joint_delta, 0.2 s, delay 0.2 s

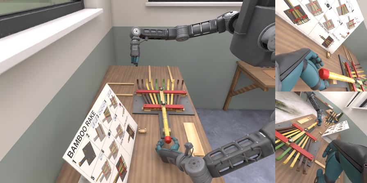R joints 68 20 -52 46 89 -84 -73, 665 -152 180, 0 0 -100, 0 100 0, 25, tips 16 19 106, 16 75 108, 6 43 74, -10 40 66. L joints 21 57 -38 56 141 -64 -6, 500 407 40, -14 -96 -24, -90 3 43, 46, tips 15 -16 124, 24 -77 126, 6 -77 125, -10 -41 65. Torso joints 397. Base. Camera 621 937 650, 3 -84 -54, -100 -4 0

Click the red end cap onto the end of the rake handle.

R500500500500500500500501t500500500i500500500m500500500r500500500 L523496502458493464496517t500512500i500488499m500488500r500500500 B500500500
